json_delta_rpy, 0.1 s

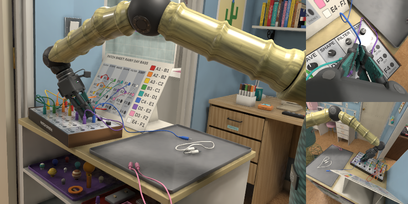R 838 -409 896, -55 -6 -83, -7 100 -2, 5. Base. Camera 329 594 1217, 25 -94 -23, -96 -27 8

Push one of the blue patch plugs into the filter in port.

{"arm": {"position": {"x": -0.1, "y": 0.1, "z": -3.0}, "grip": 0.00}}
